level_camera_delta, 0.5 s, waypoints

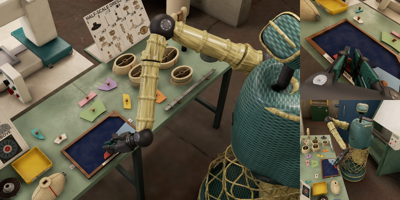R -221 1359 876, -72 66 21, 29 1 96, 14. Camera 2176, -2 76 65, 100 2 0

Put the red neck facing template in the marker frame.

R505508502500500500487
